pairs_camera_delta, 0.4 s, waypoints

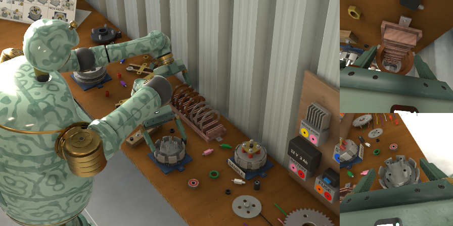R -4 99 1860, 43 86 -28, -88 33 -35, 110. L 37 -77 2082, 39 91 9, 82 -40 41, 92. Base. Camera 1363, -4 -76 -65

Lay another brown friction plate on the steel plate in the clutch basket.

R: position x=-1 y=-41 z=-21 rotation rx=+2.2 ry=-1.0 rz=+1.0 | L: position x=-2 y=-35 z=-31 rotation rx=+0.1 ry=+0.1 rz=-0.1 grip=-5 | base forward=+0 left=+0 turn_left=+0.0
